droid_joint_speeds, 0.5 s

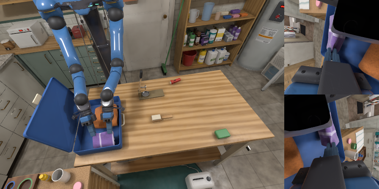R joints -16 39 58 -4 -52 -73, 792 -31 98, 69 14 -71, 72 -6 69, 4. L joints -12 38 61 -3 -54 -78, 793 72 99, 69 -10 -71, -72 -3 -69, 7. Torso joints 707. Base. Camera 1181 280 837, -66 3 -75, 15 99 -8

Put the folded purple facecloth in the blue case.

[-0.02, -0.12, 0.25, -0.01, -0.16, 0.01, 0.97, -0.01, -0.12, 0.25, 0.01, -0.15, 0.00, 0.95, 0.000, 0.000, 0.000, 0.000]
